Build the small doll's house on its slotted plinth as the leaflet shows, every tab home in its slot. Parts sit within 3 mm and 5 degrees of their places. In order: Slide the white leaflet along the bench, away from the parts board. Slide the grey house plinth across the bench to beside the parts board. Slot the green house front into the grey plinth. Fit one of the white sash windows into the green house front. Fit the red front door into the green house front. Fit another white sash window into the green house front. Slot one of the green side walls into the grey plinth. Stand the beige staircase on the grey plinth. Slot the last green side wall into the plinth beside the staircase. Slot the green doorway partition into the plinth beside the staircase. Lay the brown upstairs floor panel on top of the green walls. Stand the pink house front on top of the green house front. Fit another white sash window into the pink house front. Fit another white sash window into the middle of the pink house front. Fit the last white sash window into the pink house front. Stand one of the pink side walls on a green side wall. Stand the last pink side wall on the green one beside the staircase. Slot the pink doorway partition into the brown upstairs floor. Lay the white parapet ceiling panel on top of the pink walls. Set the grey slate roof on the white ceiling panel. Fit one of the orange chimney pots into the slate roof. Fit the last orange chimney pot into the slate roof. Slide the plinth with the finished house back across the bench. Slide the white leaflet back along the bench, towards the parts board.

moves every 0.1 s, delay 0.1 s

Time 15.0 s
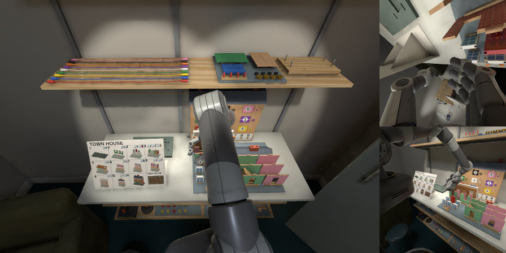C544 R509709408442574467577538449030t500472676i530525678m500525678r470525678e520590365

R485501502487513498500
R485501502487513498500
R485501502487512497500
R485501502487512497500
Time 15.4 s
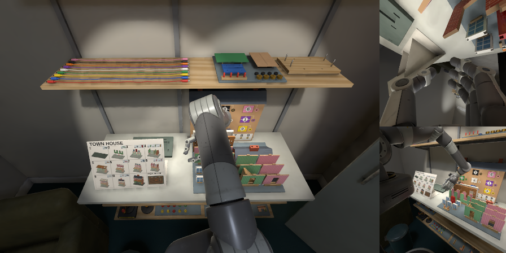C544 R502709409437570465566523428030t500472676i530525678m500525678r470525678e516595366

R485501502487512497500
R485501501486512497500
R485501501486511497500
R485501501486511497500
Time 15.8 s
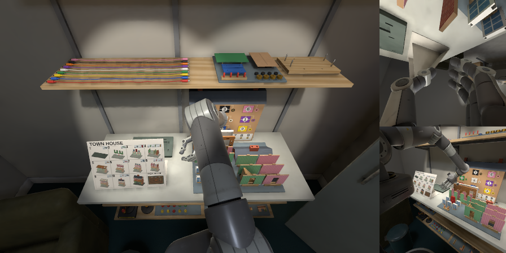C544 R495710410434565462550500413030t500472676i530525678m500525678r470525678e512601367

R485500501486511497500
R485500501486511497500
R485501501486511497500
R485501501485510497500e491513499
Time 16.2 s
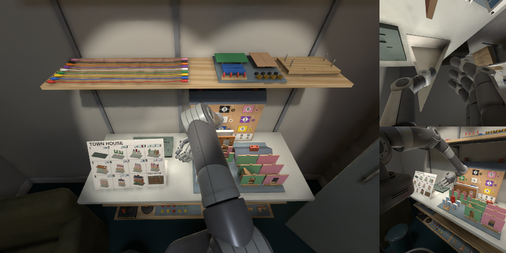C544 R489710411431560460536480409030t500472676i530525678m500525678r470525678e510604367

R486500500485510496500
R485500501485510496500
R486500500485509497500
R488500500487508497500
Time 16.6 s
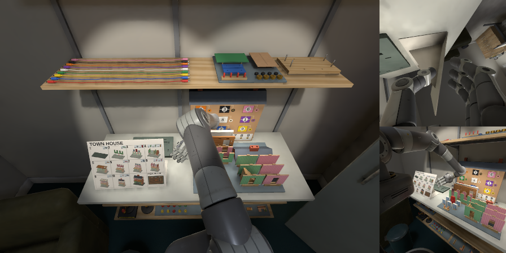C544 R482710411428554457520457412030t500472676i530525678m500525678r470525678e506610368

R490501500489507497500
R493500500494504499500
hold
hold
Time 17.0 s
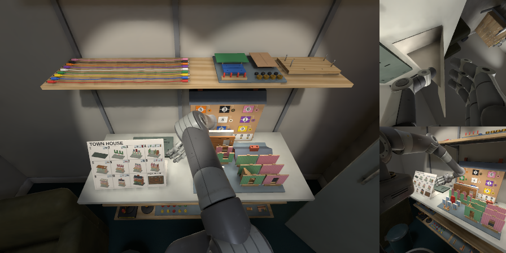C544 R478710411426551456511445417030t500472676i530525678m500525678r470525678e505614367

hold
hold
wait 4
R491502498
R482504495
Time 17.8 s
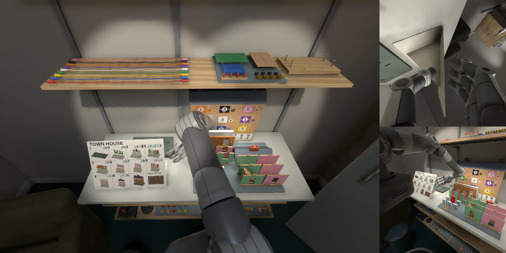C544 R478710411426551456511446417030t500472676i530525678m500525678r470525678e504614367

R476507493500501499500
R474507493
R478508492
R481509492
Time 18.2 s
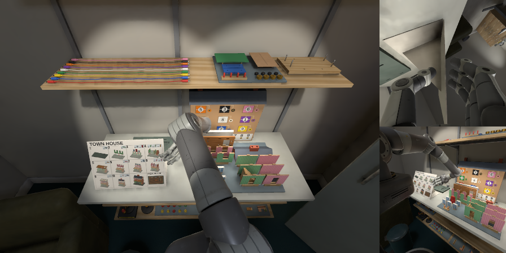C544 R467713408426551457510445417030t500472676i530525678m500525678r470525678e496614365

R484509492
R487508493
R493505496
hold
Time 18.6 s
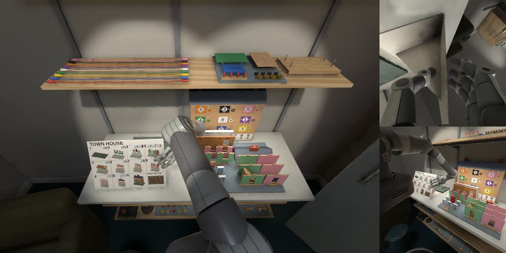C544 R461717405426551457510445417030t500472676i530525678m500525678r470525678e493616363

hold
Rt500504500i500497500m500497500r500497500
Rt500505500i500496500m500496500r500496500
Ri500496500m500496500r500496500
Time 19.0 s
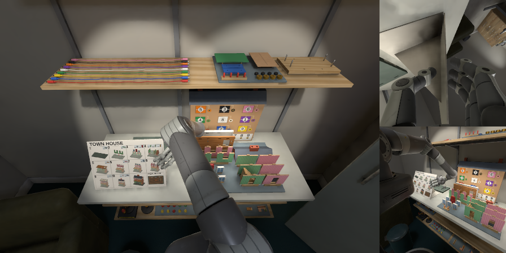C544 R461717405426551457510445417027t500473676i530524678m500524678r470524678e492616363

Rt500505500i500496500m500496500r500496500
Rt500505500i500496500m500496500r500496500
Rt500505500i500496500m500496500r500496500
Rt500505500i500496500m500496500r500496500
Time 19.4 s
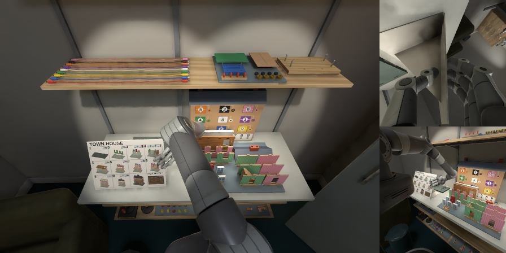C544 R461717405426551457510445417017t500479676i530519678m500519678r470519678e492616363

Rt500505500i500496500m500496500r500496500
Rt500505500i500496500m500496500r500496500
Rt500505500i500496500m500496500r500496500
Rt500505500i500496500m500496500r500496500
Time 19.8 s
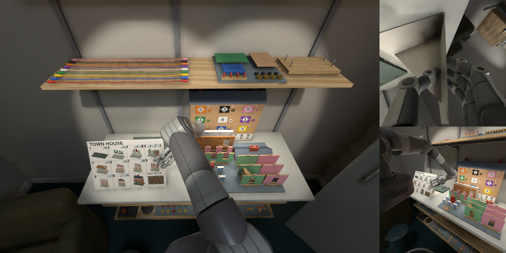C544 R461717405426551457510445417007t500485676i530515678m500515678r470515678e492616363

Rt500505500i500495500m500495500r500495500
Rt500505500i500495500m500495500r500495500
Rt500499500i500499500m500499500r500501500
Rt500504498i500498499m500498499r500498499
Rt500510495i500496497m500496497r500495497
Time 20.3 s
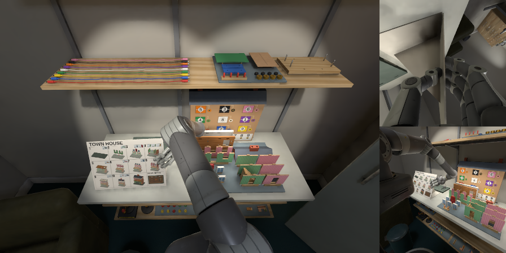C544 R461717405426551457510445417000t500488676i530511678m500511678r470512678e492616363

R500500499t500514493i500494497m500494497r500493497
Rt500513494
Rm500494498
Ri500494498
hold
R499499500
R493499500
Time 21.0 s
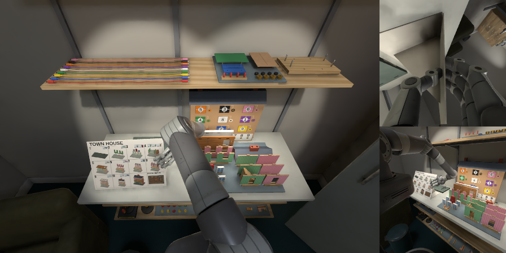C544 R460717404426551457510445417000t500489675i530511678m500511678r470511678e492616363

R486500499500501500500
R484500499
R485500499500501500500
R491500499
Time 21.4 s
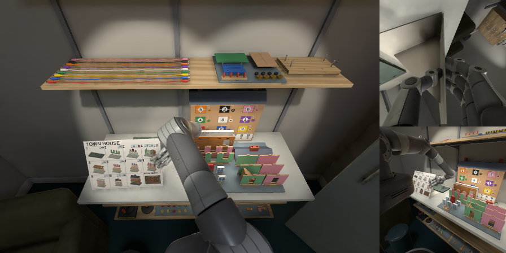C544 R455717404425551458510445417000t500489675i530510678m500511678r470511678e490616362

hold
hold
hold
R490499499500502500500
R480499498500503500500
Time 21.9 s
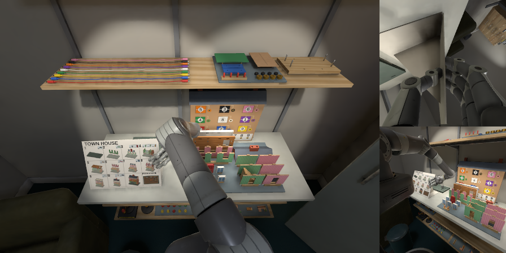C544 R453717404425551458509445417000t500489675i530510678m500511678r470511678e487615361

R475500498500503500500e484500491
R475500498500503500500e482502490
R474500498500504500500e484498490
R473500498500504500500e485498490
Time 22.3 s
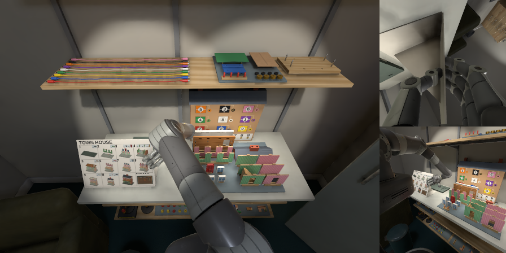C544 R442717403423551462505445417000t500489675i530510677m500511678r470511678e480615357

R474499497500504500500
R474500497500504500500
R476500498500503500500
R481500498500503500500
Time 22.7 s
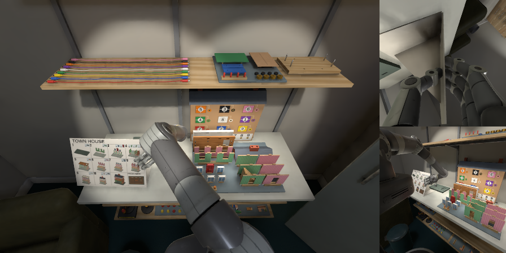C544 R431717402421551466501445416000t500489675i530510677m500511678r470511678e475615354

R489500499
hold
hold
hold
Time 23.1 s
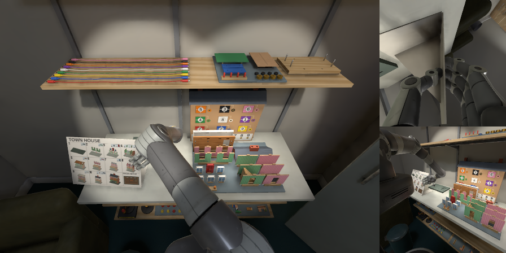C544 R426717402421551468498445416000t500489675i530510677m500511678r470511678e473615352

R493500499
R486500498
R481500498
R481500498
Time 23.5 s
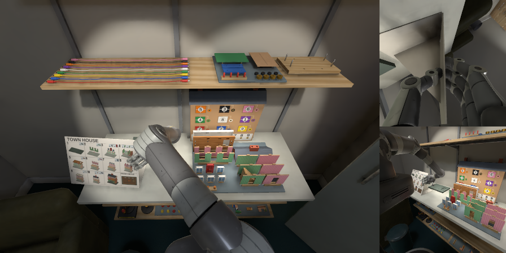C544 R422717402421551468498445417000t500489675i530510678m500511678r470511678e472615351

R481500498
R481500498
R483500498
R486500499t500509496i500495498m500495498r500495498
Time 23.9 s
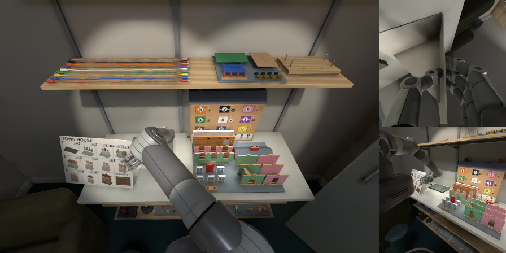C544 R413717401421551467499445417000t500489675i530511678m500511678r470511677e469617349

R492500499t500503499i500498500m500498500r500498500
Rt500499500i500501500m500501500r500501500
Rt500498500i500502500m500502500r500502500
R500500500t500497500i500503500m500503500r500504500
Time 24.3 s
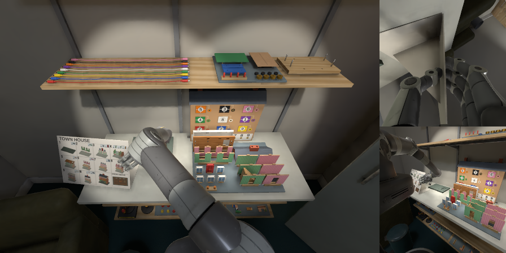C544 R411717401420551468498445416001t500488676i530512678m500512678r470512678e468617348

Rt500496500i500504500m500504500r500505500
Rt500494500i500504500m500505500
Rm500503500
Rt500496500i500502500
hold
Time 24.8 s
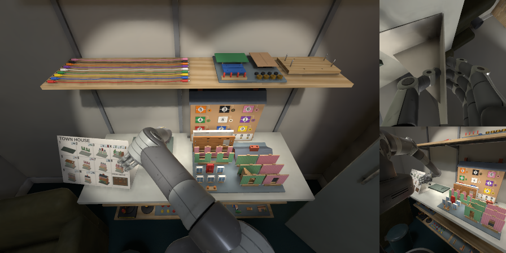C544 R411717401420551468498445416012t500482676i530517678m500517678r470517678e468617348

hold
hold
R512500499t500491500i500509500m500509500r500509500e500499500
R525500499t500483500i500517500m500517500r500517500
R533499498t500476500i500523500m500523500r500519500
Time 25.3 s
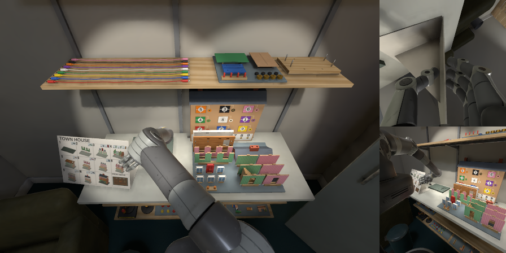C544 R414717400421552468498445416020t500477676i530521678m500521678r470521678e468617348

R537499499t500479500i500520500m500521500r500520500
R538501502502499498500m500513500
R536504506503498495500
R529506514506497491500
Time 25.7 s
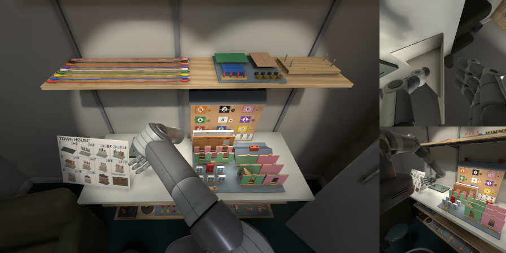C544 R432718401423555469497448415065t500455676i530543678m500543678r470543678e473612352

R521508520509496487500e494502496
R515510522510496485500e489506493
R512511523510496485500
R512510524510496485500
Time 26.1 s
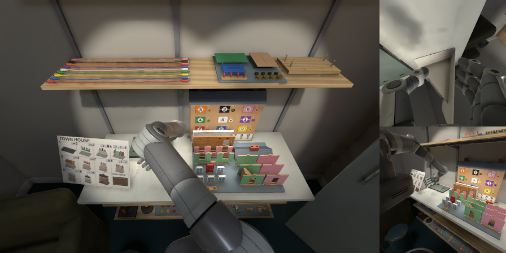C544 R440722410435571473493459409067t500454676i530544678m500544678r470544678e471613351

R511510524511496485500
R511510523511496485500
R510511522511497484500
R511511523511497485500
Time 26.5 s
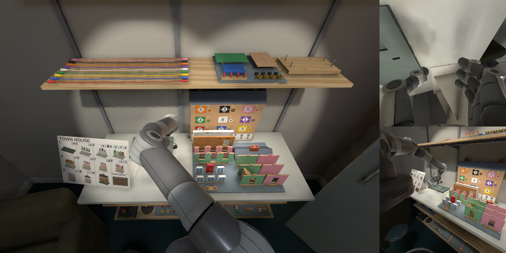C544 R447727421458589483492478403067t500454676i530544678m500544678r470544678e467618347

R511511523511496485500
R512511523511496485500
R511511523511497485500
R510511523511497485500
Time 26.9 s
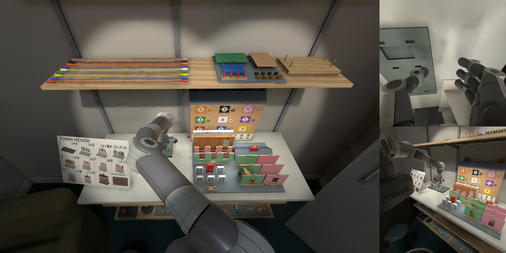C544 R452732431477597494494492400067t500454676i530544678m500544678r470544678e465623345

R511512522511496485500
R510511520510497487500
R507509516508498489500
R504505509505498494500
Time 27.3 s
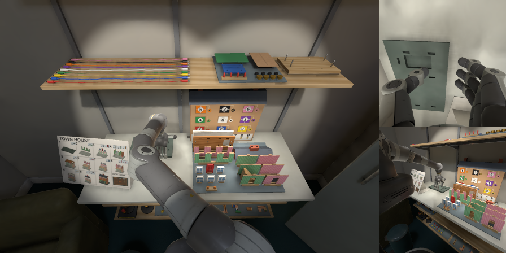C544 R457737440498600507499507400067t500454676i530544678m500544678r470544678e463631343

hold
hold
hold
hold
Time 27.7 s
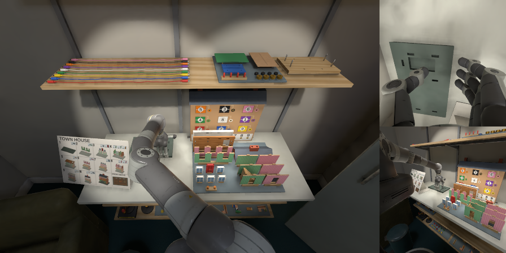C544 R458738442501599510501510401067t500454676i530544678m500544678r470544678e463633343

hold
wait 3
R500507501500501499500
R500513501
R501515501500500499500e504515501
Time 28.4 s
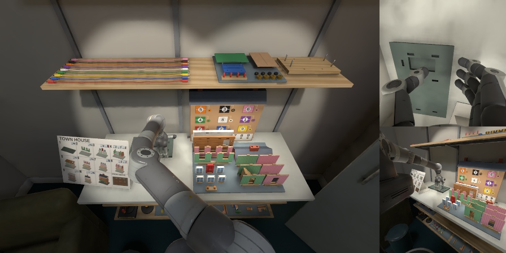C544 R458739442502599510501510401067t500454676i530544678m500544678r470544678e463634343

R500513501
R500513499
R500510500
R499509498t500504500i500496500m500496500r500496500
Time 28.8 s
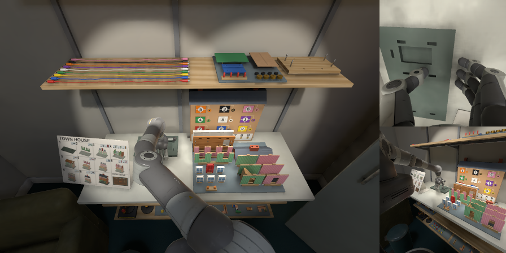C544 R458744443503599511501511401067t500453676i530544678m500544678r470544678e465639344

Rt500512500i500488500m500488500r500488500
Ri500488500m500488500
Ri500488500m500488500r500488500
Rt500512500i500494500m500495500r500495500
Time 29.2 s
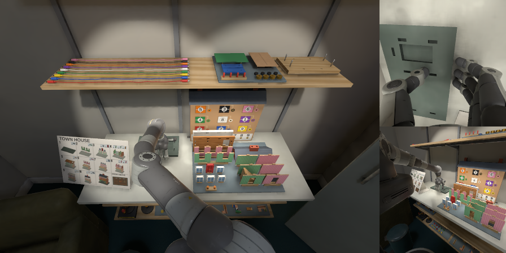C544 R458744444503599513500513401054t500456676i530534678m500534678r470534678e463639343

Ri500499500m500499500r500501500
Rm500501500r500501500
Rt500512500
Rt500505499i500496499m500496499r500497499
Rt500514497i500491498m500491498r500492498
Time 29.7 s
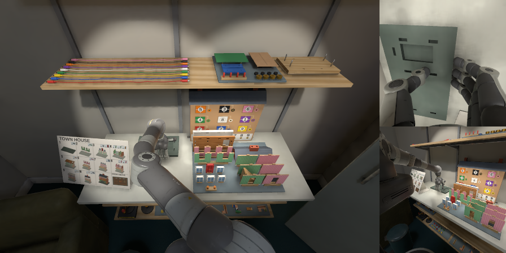C544 R458744444503599514500514401053t500457677i530533679m500533679r470533678e463639343

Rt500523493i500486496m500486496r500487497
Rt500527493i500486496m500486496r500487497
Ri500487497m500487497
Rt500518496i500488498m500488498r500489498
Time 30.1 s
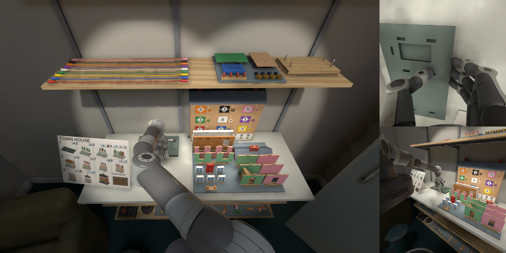C544 R458744443503599513501513401033t500470672i530526677m500526677r470527677e463639343

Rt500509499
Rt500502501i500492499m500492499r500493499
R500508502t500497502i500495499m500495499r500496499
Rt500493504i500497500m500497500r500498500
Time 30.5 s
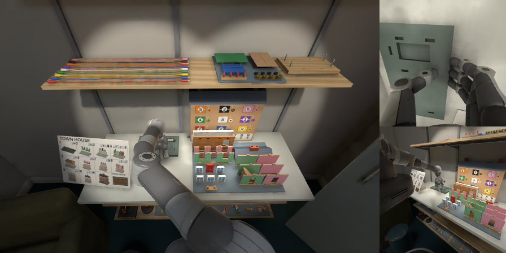C544 R457744443503599512501512401023t500478671i530524677m500524677r470524677e463639343

R500507502t500490504i500498500m500499500r500499500
R500503502
R501497502t500490504i500499500r500499500
R502492502t500488503i500504500m500504500r500504500
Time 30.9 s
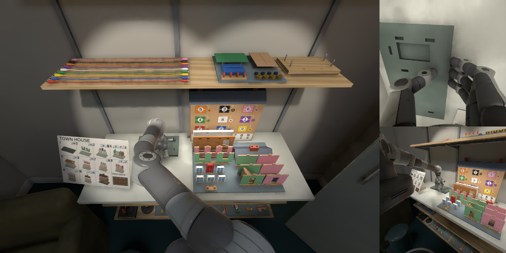C544 R458744442503599511501511401028t500474673i530524678m500525678r470525677e464639343

R503488501t500486502i500513501m500513501r500513501
R507490500t500485501i500519500m500519500r500519500
R510496501i500516500m500516500r500516500
R511500502
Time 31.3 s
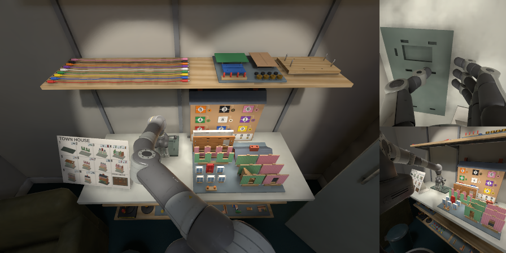C544 R461740443503599511501511401060t500457676i530540678m500540678r470541678e464636343

R511500502500501500500
R511500501i500502500
R511501501
R511501501
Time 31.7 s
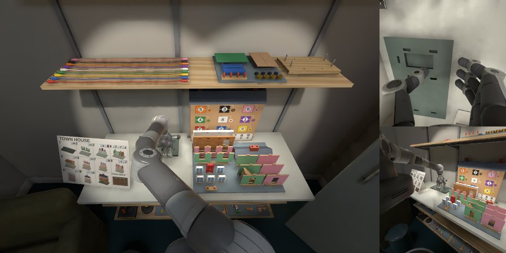C544 R465740443503599511500511401067t500454676i530544678m500544678r470544678e464635344

R510500501
R506500501
hold
hold
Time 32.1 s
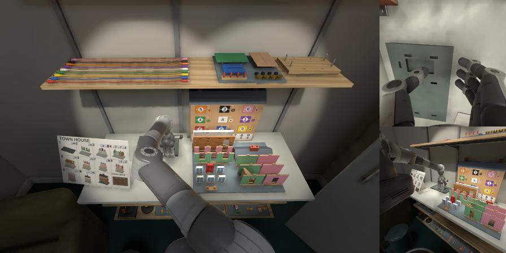C544 R468740444503599511500511401067t500454676i530544678m500544678r470544678e465635345

hold
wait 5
R500506501
R500512502
R500514501
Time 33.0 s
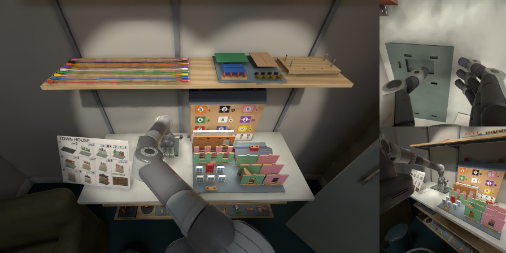C544 R468742444503599510500510401067t500454676i530544678m500544678r470544678e466637346

R500512500
R500507500
R500502500500500501500r500500501
hold
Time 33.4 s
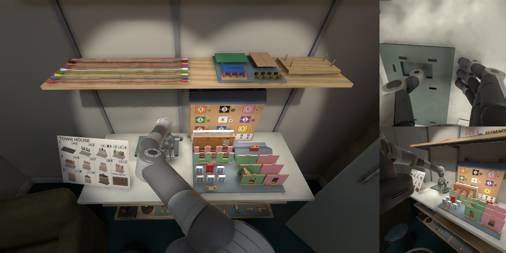C544 R468746444503599510500510401067t500454676i530544678m500544678r470544677e467639347

Rt500504500i500496500m500496500r500496501
Rt500512500i500488500m500488500r500488501
Ri500488500m500488500
Rt500511500i500489500m500489500r500488500
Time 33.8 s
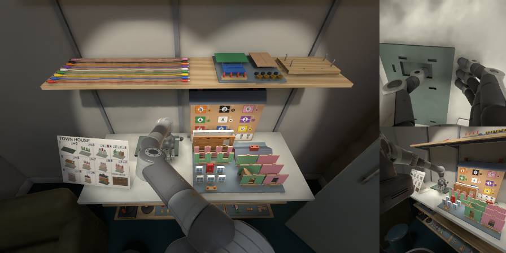C544 R468746444502600510500510400055t500460676i530538678m500538678r470539678e468638347

R500502500t500506499i500497499m500497499r500497499
Rt500514496i500493498m500494498r500495498
Rt500522493i500489497m500489497r500490497
Rt500523493i500488497m500488497r500489497
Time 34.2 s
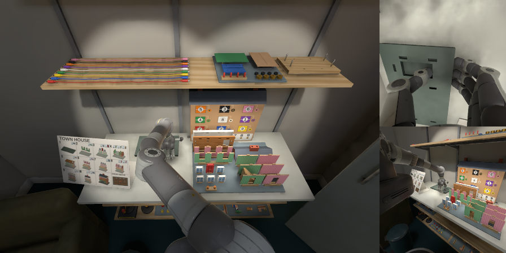C544 R468746444502599511500511401046t500464676i530533678m500533678r470534678e467638346

Rt500523493i500487497m500487497r500488497
Rr500487497
Ri500486497m500486497
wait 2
R507502496
R514502493
R520502491t500521494i500488497m500488497r500489498e495498495
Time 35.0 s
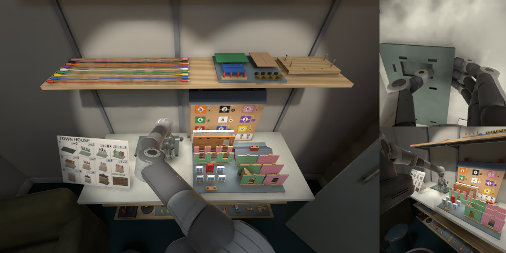C544 R469746444502599511500511401042t500466675i530532678m500532678r470532677e467638346

R522503490
R522506490498500499500t500515496i500491498m500491498r500492498
R522506490498500499500t500511498i500495499m500495499r500495499
R522506490498500499500t500507499i500497500m500497500r500497500
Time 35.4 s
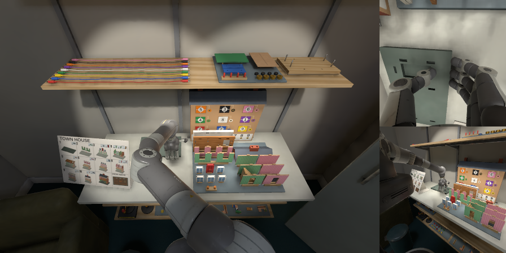C544 R476745441502599512501512401031t500472673i530526677m500527677r470527677e464635344

R520506490t500505500i500499500m500499500r500499500
R513507493t500503500i500500501r500501500
Rt500501500i500501500m500501500
Rt500500501r500502501
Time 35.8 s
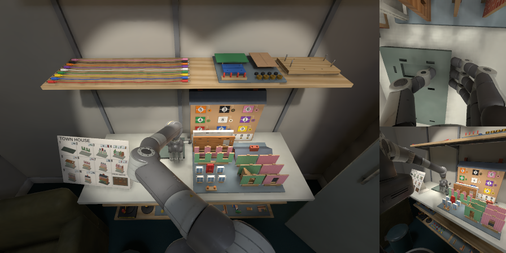C544 R482745438502599513502513401032t500472674i530527677m500527677r470527677e462632343

Rt500499501i500502500m500502501r500502501
R505505498t500498501
R505499498t500497502i500502501m500502501
R504492500t500497502
R499488508497500500500
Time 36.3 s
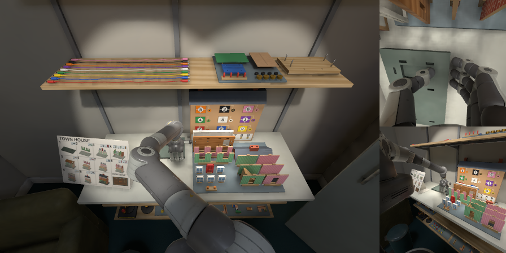C544 R483744437502599511501511401037t500469675i530529678m500529678r470529678e462632343

R495486516497500501500
R492489522496500501500
R491490526496500501500
R493492523497500501500t500501500
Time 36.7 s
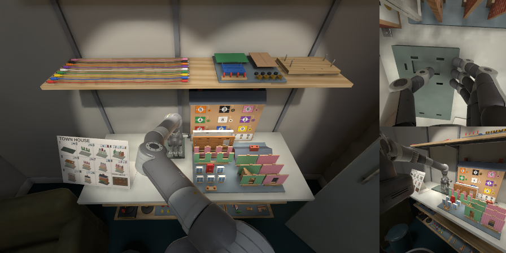C544 R480739445502600506501506400039t500467676i530529678m500529678r470529678e469632348

R495494517498499502500
R497496509499493501500
R499499503500485500500
R499500500500476500500
